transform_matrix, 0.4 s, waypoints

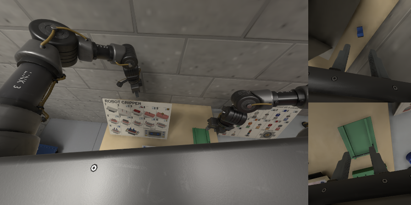R 283 -371 153, 0 0 -100, -23 -97 0, 40. L 547 88 213, 0 0 -100, 98 18 0, 40. Base. Camera 118 -5 796, 51 -3 -86, -6 -100 0
right matrix: 0.974 -0.225 -0.001 0.283 -0.225 -0.974 -0.002 -0.371 -0.001 0.002 -1.000 0.153; gripper: 0.040
left matrix: -0.184 0.983 -0.003 0.547 0.983 0.184 0.004 0.088 0.005 -0.002 -1.000 0.213; gripper: 0.040
base: 0.000 0.000 0.000

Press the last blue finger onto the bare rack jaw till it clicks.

right matrix: 0.974 -0.225 -0.002 0.283 -0.225 -0.974 -0.002 -0.371 -0.001 0.003 -1.000 0.152
left matrix: -0.567 0.824 -0.001 0.551 0.824 0.567 0.002 0.088 0.003 0.001 -1.000 0.054
